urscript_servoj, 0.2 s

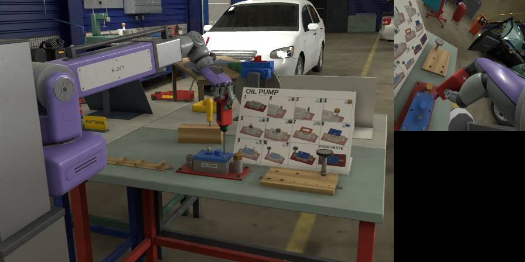R joints 19 96 99 -37 -95 89, 575 -294 255, 2 -1 -100, -36 -93 0, 33, tips 31 20 121, 22 71 123, 5 65 122, -8 29 64, -17 31 56. Torso joints 659. Base. Camera -799 -708 563, 90 34 -27, 34 -94 -3
servoj([0.3253, 1.6697, 0.099, -0.6458, -1.6569, 1.5609])
rq_move(166)
set_thumb([0.031, 0.020, 0.121])
set_index([0.022, 0.071, 0.123])
set_middle([0.005, 0.065, 0.122])
set_ring([-0.008, 0.029, 0.064])
set_little([-0.017, 0.031, 0.056])
set_torso([0.659])
set_base([0.000, 0.000, 0.0000])

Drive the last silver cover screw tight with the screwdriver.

servoj([0.3256, 1.6716, 0.097, -0.6457, -1.6575, 1.5604])
rq_move(206)
set_thumb([0.027, 0.058, 0.106])
set_index([0.021, 0.049, 0.117])
set_middle([0.005, 0.050, 0.115])
set_ring([-0.008, 0.028, 0.064])
set_little([-0.016, 0.031, 0.057])
